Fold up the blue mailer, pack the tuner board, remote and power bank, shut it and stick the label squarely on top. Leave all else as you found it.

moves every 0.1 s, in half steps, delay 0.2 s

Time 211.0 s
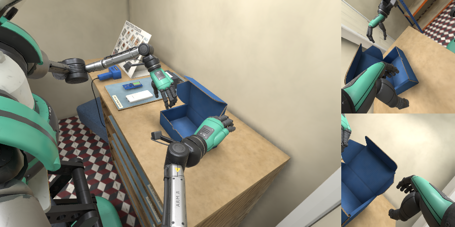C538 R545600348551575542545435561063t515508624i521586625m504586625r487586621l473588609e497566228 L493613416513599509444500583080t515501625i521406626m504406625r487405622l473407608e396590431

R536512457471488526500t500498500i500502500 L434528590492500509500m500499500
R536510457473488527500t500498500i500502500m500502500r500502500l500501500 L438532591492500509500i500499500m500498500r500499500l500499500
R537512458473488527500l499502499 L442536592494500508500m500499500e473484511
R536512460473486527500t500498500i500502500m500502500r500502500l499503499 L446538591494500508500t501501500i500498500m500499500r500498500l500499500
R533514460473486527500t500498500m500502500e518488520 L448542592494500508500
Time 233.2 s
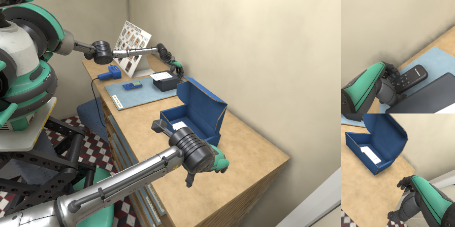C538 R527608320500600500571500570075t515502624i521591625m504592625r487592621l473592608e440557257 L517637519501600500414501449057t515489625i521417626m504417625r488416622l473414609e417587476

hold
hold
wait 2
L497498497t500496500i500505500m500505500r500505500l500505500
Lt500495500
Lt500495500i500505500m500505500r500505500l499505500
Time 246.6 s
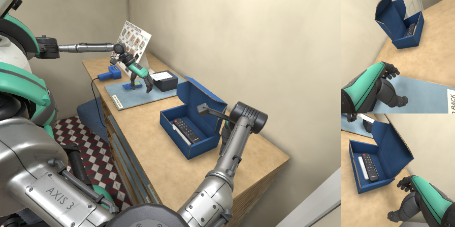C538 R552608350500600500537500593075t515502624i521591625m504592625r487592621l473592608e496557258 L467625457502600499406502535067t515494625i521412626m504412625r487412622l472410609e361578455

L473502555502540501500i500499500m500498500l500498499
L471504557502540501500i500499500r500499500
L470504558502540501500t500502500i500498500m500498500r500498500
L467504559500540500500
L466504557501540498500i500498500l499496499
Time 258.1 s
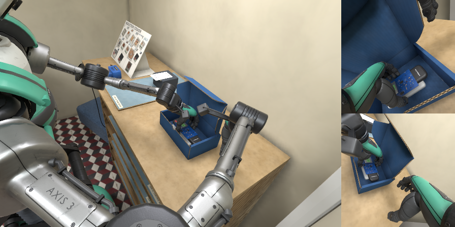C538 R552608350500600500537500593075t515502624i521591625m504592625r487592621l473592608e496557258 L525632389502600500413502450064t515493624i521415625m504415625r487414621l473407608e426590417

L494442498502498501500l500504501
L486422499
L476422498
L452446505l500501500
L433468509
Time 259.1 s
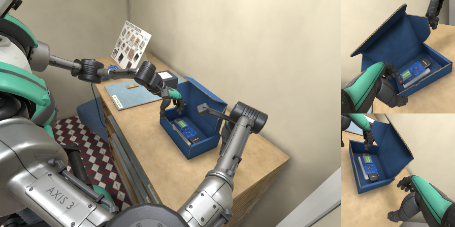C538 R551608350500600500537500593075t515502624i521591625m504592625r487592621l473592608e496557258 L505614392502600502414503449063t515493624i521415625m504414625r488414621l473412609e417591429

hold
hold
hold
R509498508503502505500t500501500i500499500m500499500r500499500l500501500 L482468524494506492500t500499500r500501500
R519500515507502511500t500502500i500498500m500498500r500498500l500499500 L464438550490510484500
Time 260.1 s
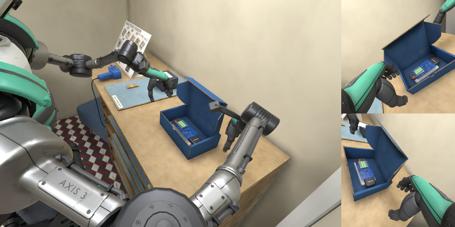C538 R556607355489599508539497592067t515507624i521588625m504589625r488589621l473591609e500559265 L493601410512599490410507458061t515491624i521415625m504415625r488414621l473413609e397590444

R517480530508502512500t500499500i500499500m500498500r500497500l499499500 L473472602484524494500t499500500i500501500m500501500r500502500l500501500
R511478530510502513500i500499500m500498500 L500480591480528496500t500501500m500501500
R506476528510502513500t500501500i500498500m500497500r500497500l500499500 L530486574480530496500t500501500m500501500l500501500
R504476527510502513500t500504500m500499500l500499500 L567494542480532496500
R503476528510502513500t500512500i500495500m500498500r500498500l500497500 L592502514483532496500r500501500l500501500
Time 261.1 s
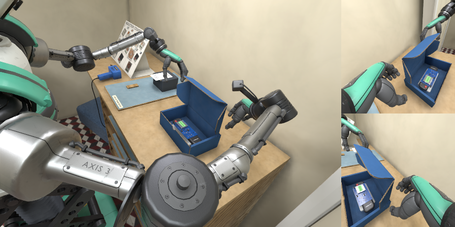C538 R558597369466591524544493590048t515517625i521580625m504582625r488583621l473585609e504560278 L515596430506590457400507500055t515488624i521419625m504418625r488417621l473415609e409582442

R496496505502500504500 Li500499500
L503500497
R499498502500500500500
R499498502 L500500497503496500500
R489500507498512499500 L500504490503488500500
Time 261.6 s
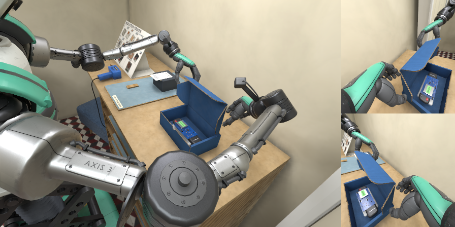C538 R557596371463589526544493589055t515512624i521582625m504582625r488583621l473584609e505561279 L523597426504589455400507506055t515488624i521419625m504418625r488417621l473415609e418578437

R478498511498522499500 L500506484502478501500
R474498512501532498500e488484454 L497504482500470500500
R478498508501536498500 L497500482500464497500
R481500510500538500500 L501502480501460498500
R480500515503532500500 L503502474500466497500
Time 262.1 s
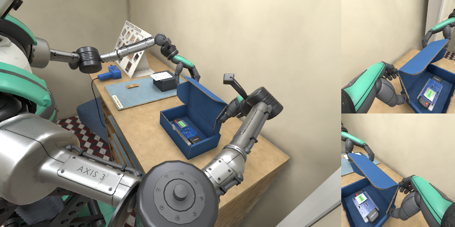C538 R553596373470590533562492578055t515512624i521582625m504582625r488583621l473584609e502558271 L524598423513590458401508485055t515488624i521419625m504418625r488417621l473415609e413583439

R474504510509512495500 L497504472500488490500
R469508500517490488500 L488508474501510480500t501500500e465526508
R467512493523476485500 L478512477503524474500
R468512492524472483500t501500500 L475514477504528473500
R469516487525476482500 L474516478504526470500
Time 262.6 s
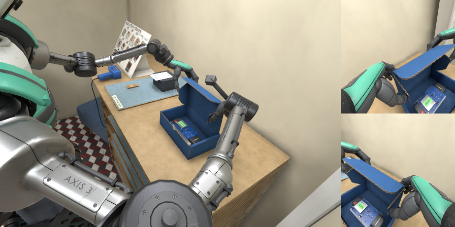C538 R547598375477587543564480574055t514512624i521582625m504582625r488583621l473584609e499559264 L522599417527587460404520480055t514488624i521418625m504418625r488417621l473415609e406589440

R470520486526478480500t502500500 L472520480504522467500
R471522484528480482500i500499500 L473524483502520466500t501500500
R474524484528478482500 L474524484502522466500
R479526485527476483500i500498500 L477526487503526468500i501502500
R480526486526474485500t500501500 L478528489501528470500
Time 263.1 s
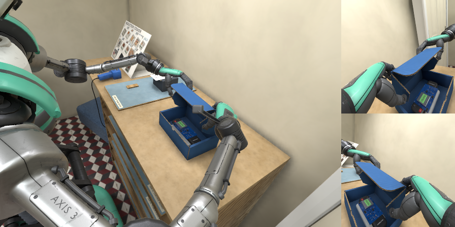C538 R540602372481579558543453577056t516511624i521583625m504582625r488583621l473584609e494567256 L516604412542579456412547500056t515489624i520417625m504418625r488417621l473415609e393599440

R485526487526472488500e484566510 L481528492499528473500
R486526489526470490500t500502500i500498500e484576523 L482528493498530475500i501503500
R489526488523468491500i500498500e488578537 L484528494498534477500
R490524490519468492500e493566546 L488526495497534479500t500499500
R494518495511478496500t499502500 L493518496497522487500i500504500
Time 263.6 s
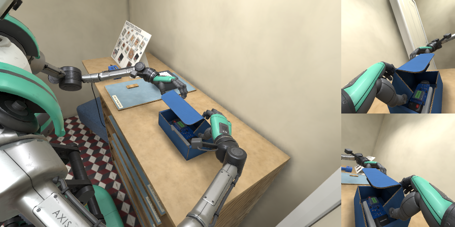C538 R536608369474567569518433572056t516511624i521582625m504582625r488583621l473584609e490582259 L512610410547568444428566520057t515489624i521417625m504418625r488417621l473415609e391606433

hold
R497500500500498500500 L498500499t500498500i500504500
hold
R500498500497500500500t500499500i500501500m500502500r500502500l500502500 L503498503502500501500t500499500m500499500
R498494499485504503500e502488488 L522488521510496510500i500503500
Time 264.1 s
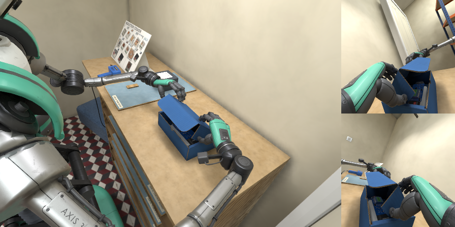C538 R535610368468564570510429570055t515512624i521582625m504582625r488583621l473584609e489588264 L511612409545564438434571525056t515489624i521418625m504418625r488417621l473415609e393607431

R496490499473508504500i501502500 L543478543519490521500t500500499i500502500r500499500l500499500
R493488499465512505500 L559482564524486525500t500500499i500499500
R493488499465512505500t501499500 L560500572524486527500t500502500i500497500m500499500l500499500
R491488498465512505500i500499500 L553536559521486528500i500497500l500499500
R491490498465512505500 L542568534521486528500i500497500m500499500r500499500
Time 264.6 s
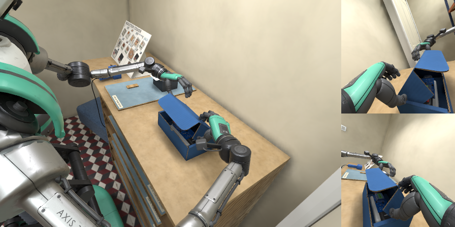C538 R534609368470577556518447583059t514510624i521585625m504583625r488585621l473587609e491580259 L521611421537579452421555529056t515489624i521419625m504417625r488416621l473414609e404595437

R494490498463512504500 L526592500517488524500
R494490498463512504500i500498500 L512592479513490519500
R494490498465512505500 L498564475508494512500
R493490499465512505500i500497500 L490526481
R494490498463512504500i500496500 L488502493
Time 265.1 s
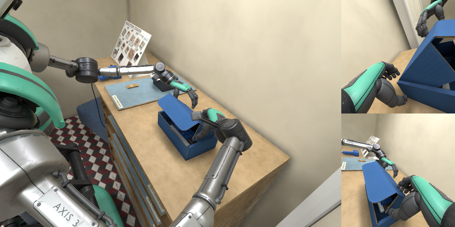C538 R533607366472590533529475592060t515510624i521586625m504584625r488585621l473587609e494571259 L526630423524591466410534528059t515490624i521416625m504416625r488416621l472413609e411593433

R494490498463512504500
R494490498466514506500
R494488501468516507500i500496501 L501500498
R494486501470520509500
R492482501471522510500
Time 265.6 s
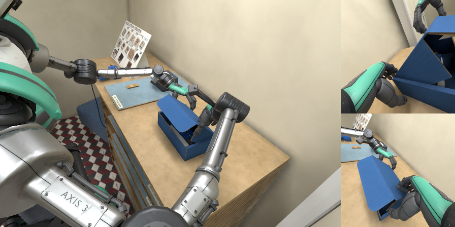C538 R531604365470595509541505591059t515510624i521584625m504584625r488585621l473587609e498567264 L525631422524591466410534528059t515490624i521416625m504416625r488416621l472413609e410594434

R488482505477526509500i499496500
R487484510484528507500
R480488518493530502500
R475492524501534498500i500499499
R473496527507536495500
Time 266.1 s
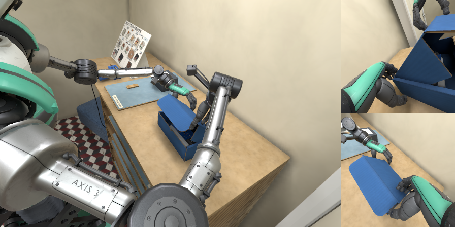C538 R529600367464593500560523577058t515510624i520581626m504584625r488585621l473587609e501565270 L525631422524591466410534528059t515490624i521416625m504416625r488416621l472413609e410594434

R473498530507536495500i501501500
R473496530508532494500i501503500
R472496531508528494500
R471498533509520492500i500502500
R469500534509512489500
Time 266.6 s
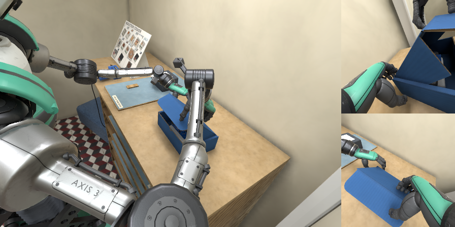C538 R522599375472595516581515557059t515510624i521583625m504584625r488585621l473587609e501565270 L525631422524591466410534528059t515490624i521416625m504416625r488416621l472413609e410594434

R468500536510508488500
R468500536510508488500
R469502534510508488500
R472502531509508486500m500498500e505506519
R482510522512506482500
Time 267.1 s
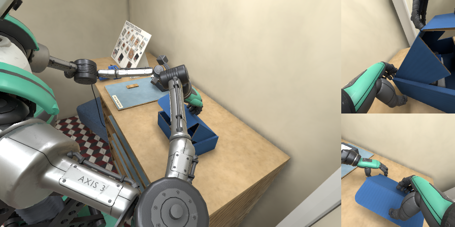C538 R515599384484595526587501549060t515510624i521584625m504585625r488585621l473587609e502568274 L525631422524591466410534528059t515490624i521416625m504416625r488416621l472413609e410594434

R494514511516502474500
R503518503518500471500t500501500
R509516502519500474500
R512518505514500480500m500501500
R515518507507500488500
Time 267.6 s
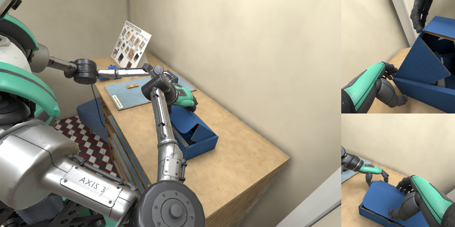C538 R514602388504592540586476546059t515509624i521584625m504583625r488585621l473587609e500572272 L525631422524591466410534528059t515490624i521416625m504416625r488416621l472413609e410594434

R521518512500500500500t499501500
R525518513492500509500
R527516514489500517500
R525516513488500518500
R513520506497500503500
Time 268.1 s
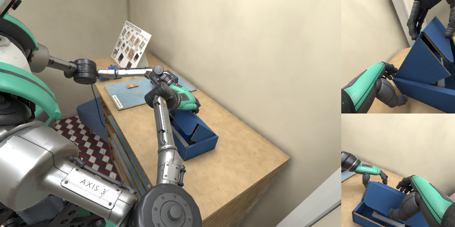C538 R518606390504592539586476546060t515509624i521584625m504584625r488585621l473587609e500573274 L525631422524591466410534528059t515490624i521416625m504416625r488416621l472413609e410594434

R497524497509500486500t499504500
R486526489516500477500
R482526488518500476500t499505500e484518472
R482528488515500476500r500499500
R480524489514500480500m500498500r500498501
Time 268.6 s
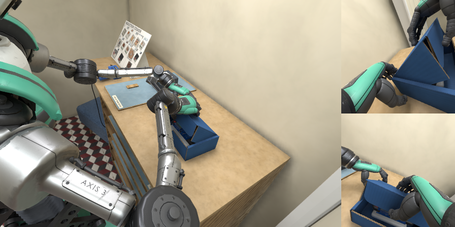C538 R519611390510589544584468545061t515509624i521584625m504585626r488586621l473587609e499576272 L525631422524591466410534528060t515490624i521416625m504416625r488416621l472413609e410594434

R486516491509500486500t499504501r500497501
Rm500496499r500495500
Rt499504500i500499500m500499499r500499500l500498500
Rt500509499i500496500m500498499l500496500
hold
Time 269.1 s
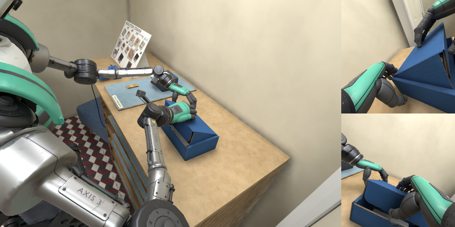C538 R517614389520585549580457543061t515509625i521584625m504587625r488588622l473586609e497579270 L525631422524591466410534528060t515490624i521416625m504416625r488416621l472413609e410594434

Rt500507499r500499500
Ri500496500m500496500
Rt500506500
R500502500495502503500t500503500i500498500m500498500r500499500l500499500 L502494501
R500502500486504507500t500500501i500501500m500501500r500500501l500501500 L502486504
R498504499480506512500t500499500r500501500 L503480505
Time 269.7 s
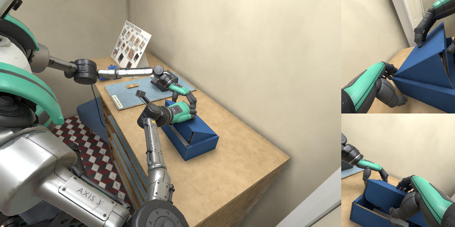C538 R517614389519586548580458543059t515511624i521583625m504587625r488589622l473583609e497579270 L525630422524591466410534528060t515490624i521416625m504416625r488416621l472413609e410594434

R501506498477508512500i500501500m500501500r500501500l500502500 L503480505e502486510
R498508496479506513500t500501500i500501500m500501500r500501500l500502500 L501476506
R494510492482504516500t500502500 L495468509
R488512490486502517500t500503500 L485466509
R485512487490500512500t500505500i499496500m499497500r499501500l500499500 L474468510
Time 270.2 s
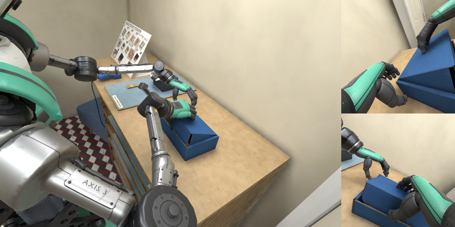C538 R516615388513593534585472545068t515506625i522586625m505592625r488592622l473586609e499578275 L525625423524591466410534528060t515490624i521416625m504416625r488416621l472413609e410591435

R483514489494500508500t500506500i499495500 L467474509
R486518491t500507500i499497500m499494500l500503500 L462478508
R493520496t499496500i500503500m499491500r500493500l500501500 L464478509
R496518499499500504500m499490500r500492499l500502500 L464478509
R497516500m500491500r500494499 L472482506
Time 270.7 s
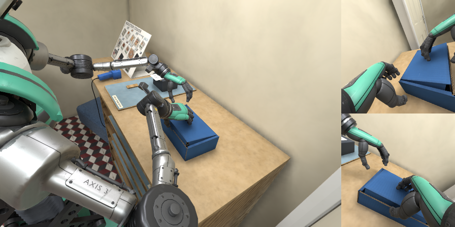C538 R513619386507596528587480546059t515514625i521583625m504592625r487592622l473588609e499578275 L517618426525591466410534528060t515490624i521416625m504416625r488416621l472413609e401591441

R500514500499500504500m500493500 L485492503
R500512500497500503500t500499500
Rr500501500
Rm500496501
Rm500497501
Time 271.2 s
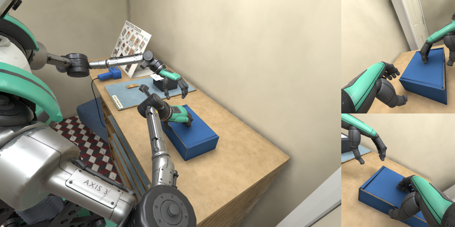C538 R513621386505596527587482546063t515508625i521586625m504585625r487586621l473589609e499579276 L513616427524591466410534528060t515490624i521416625m504416625r488416621l472413609e398591443

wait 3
Rm499498501 L502500501
hold
hold
Rm500499501
hold
R498506499
R499498494497492503500 L499496502
R502488491494484501500t500501500i500499500m500498500r500499500l500499500 L496490502
R503482487494474498500t501504500i500497500e502468473 L496486502
R503478484495466493500t501511499i500494500m500497499r500498500l500498500 L496484502
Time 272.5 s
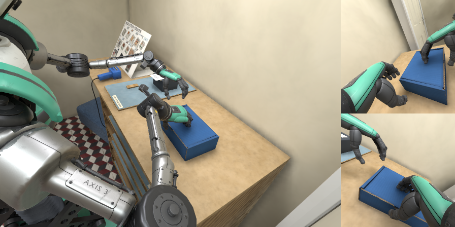C538 R512620386505596527586482548063t515508625i521586625m504586626r487587621l473589609e499578275 L513615427524591466410534528060t515490624i521416625m504416625r488416621l472413609e398591443

R505480481494462492500t501518498i500490499m500495499 L494486501
R507484479492460494500t500499500i500499500m500499500r500498500l499498500 L493486502
R510486482492460494500t499492500i500504500m500501500 L495488503
R512486482494462492500t499492501i500503501m500500501r500497500l500498500 L495486503
R515486481494462492500t500497500i500501500m500501500r500498500l500499500 L494486501
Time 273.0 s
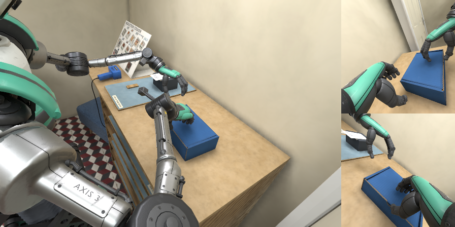C538 R513616381503598521568483571044t516520624i521578625m504581625r487585621l473586609e499571267 L512612427524591466410534528060t515490624i521416625m504416625r488416621l472413609e397590444

R518486481494462492500t500500501i500499500m500499500l500499500 L494486501
R520488482494460492500t500501500 L494486501
R524490481494462492500m500499500r500498500l500499500 L495486503
R527492483492462494500t500505500i500497500m500499500l500499500 L495486503
R530494483491462492500t500502500i500498500m500498500l500498500 L493486502
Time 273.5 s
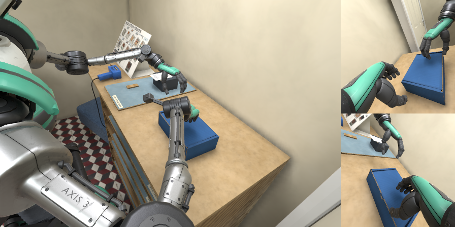C538 R518613376503599516535484592054t515513625i521581625m504581625r487582621l473584609e497564262 L511608428524591466410534528060t515490624i521416625m504416625r488416621l472413609e396589446

R532494483492460491500t500506500i500497500m500498500r500499500 L494486501
R534494484494460492500t500500499i500499500m500498500r500498500l500498500 L496486502
R535494485494460492500t500499500 L496486502
R538496485494460492500t500499500r500498500l500498500 L494486501
R540498483494460492500i500499500m500499500l500499500 L493486502
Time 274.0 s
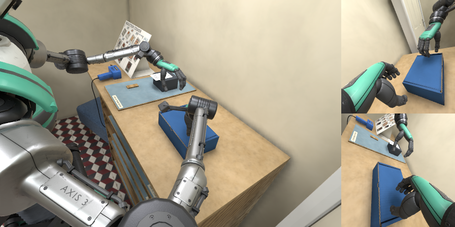C538 R526611371505599510501490599047t515517624i521578625m504579625r487579621l473581609e499563264 L509605429524591466410534527060t515490624i521416625m504416625r488416621l472413609e395588447

R538496485492462494500t500502500i500498500m500498500r500498500l500498500 L495486503
R538496485491462492500t500506500i500497500l500499500e515496533 L495486503
R537498486494464492500t500501500i500499500 L496488502
R525500492497476495500 L496492502
R509500495
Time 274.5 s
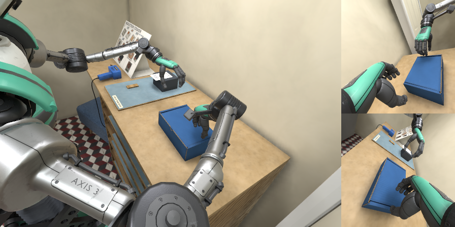C538 R536611367508599506467497594042t515519624i521576625m504577625r487577621l473579609e502564271 L508601429524591466410534528060t515490624i521416625m504416625r488416621l472413609e394587448

R501498498498498499500
R498498499
hold
hold
Lt500503501i499497501m500505499r500501500
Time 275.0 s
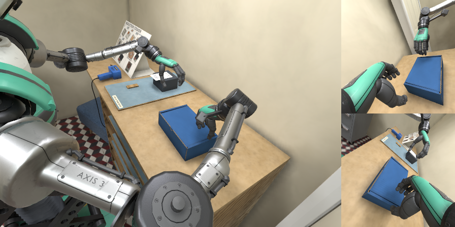C538 R538610366510599505460499591044t515518624i521576625m504577625r487577621l473579609e502564273 L508601429524591466410534528060t515490624i521416625m504416625r488416621l472413609e394587448

Lt500509501i497490501m500518490r500516495l501507501
Lt500516500i495484499m501537469r501537478l504530495
R500500500 Lt500517498i495484497m502532460r502539459l507547473
Lt500512498m502517464r502524458l505535457
Lr501506472l502514462
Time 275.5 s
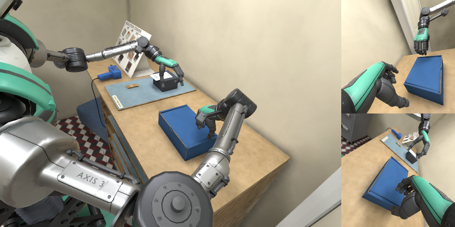C538 R538611366510599505460499592044t515518624i521576625m504577625r487577621l473579609e502564273 L508601429524591466410534528064t515503625i517402626m505447603r489446606l475436607e394587448

Lm500501492r500501486l500500479
Lm500500497l500499492
Lr500500498l500500496
Lr500500499
hold
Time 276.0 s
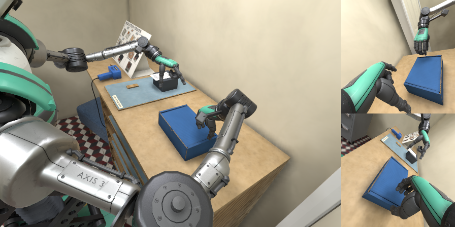C538 R538611367510599505460499592044t515518624i521576625m504577625r487577621l473579609e502564273 L508601429524591466410534528072t515512623i515395623m506456575r490460567l479461561e394587448

Rt500503500i500496500m500497500r500497500l500497500 L499500502503496500500t500498501i500502501r500500499
Rt500508500i500491500m500491500r500491500l500492500 L491504511507484498500
Rt500511500i500488500m500488500r500488500l500489500 L482510522508470496500t500497501i500504502
Rt500511500i500488500m500488500r500488500l500489500 L476512527509462495500t500497501e439500517
Rt500506500i500494500m500495500r500495500l500495500 L477512525511462493500t500496501i500504501
Rt500504500i500496500m500496500r500496500l500495500 L480512525511462493500t500493502i500504501m500500499
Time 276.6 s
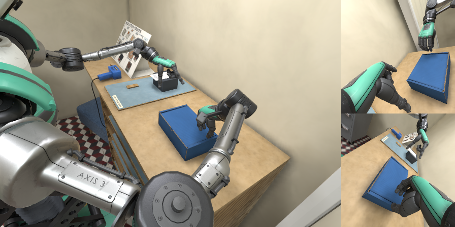C538 R538611367509599505460499592025t515527624i521566626m504566625r487567621l473569609e502564273 L506602433530592474408535516067t515509624i515398625m506456574r490460566l478461560e389587449

Rt500499500m500499500 L480512525511462493500t500483503i500513503m500500497r500500497l501499498
Rt501508498i500494499m500496499 L480512525511462493500t500498500i500499499m500501500r501500500l501500500
Rt500502500i500500499m500499500 L480512528511462493500t500503498i500495498r500500501
Rt500507498i500497499m500498499 L480512528511462496500t500506498m500500502l500500501
Rt500498500i500503500m500501500 L480512528511462496500t500500499i500494498
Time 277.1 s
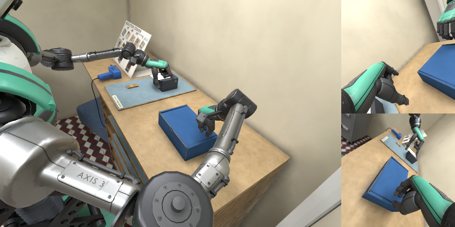C538 R538611367510599505460499592009t515535624i521558625m504560625r487561621l473563609e502564273 L500605441542591497410541486053t515501626i515409628m506457574r490460566l479461559e376590450

Rt500498501i500502501 L481512526511460493500t500497500i500495498
L481514526511460493500t500496500i500497498
L481512526512460495500t500496500i500491498
L483512527512462495500
L483512527512462495500t500497500
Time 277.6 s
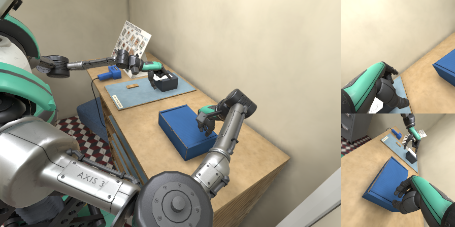C538 R538611367510599505460499592012t515533624i521560626m504560625r487561621l473563609e502564273 L496608448544588517420547463052t516499625i515408627m506456575r490460566l479461560e373596446

L483512527511462496500t500497500
L481512526511460496500t500497500
L483514527511460493500t500497500
L483516527511462493500t500497500e519520477
L483514527512462495500t500497500e522516479
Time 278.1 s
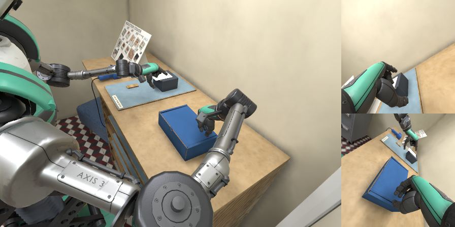C538 R538611367510599505460499592012t515533625i521560626m504560625r487561621l473563609e502564273 L491611455538584539438555443052t516494625i515399625m506456575r490460566l479461560e375604439

L483512527511460496500t499497500
L484514526511460496500t499497500
L484514526511462496500
L486514527511462493500t500495500
L484514529511462493500t501497500i500505501m500500499
